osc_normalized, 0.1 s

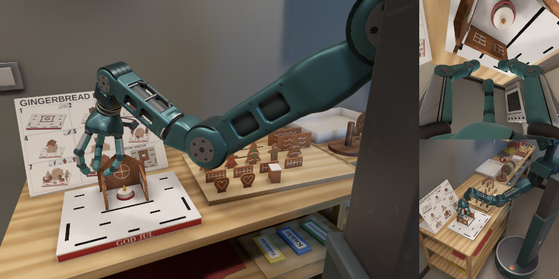R 330 534 124, -23 24 -94, -91 -39 12, 38, tips 0 -27 153, 23 13 152, -24 14 152. Base. Camera -325 243 448, 93 0 -36, -1 -100 -2

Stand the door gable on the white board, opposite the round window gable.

[0.029, 0.006, 0.056, 0.106, 0.145, -0.231, 0.49, 0.000, 0.000, 0.000, 0.000, 0.000, 0.000, 0.000, 0.000, 0.000, 0.000, 0.000, 0.000]
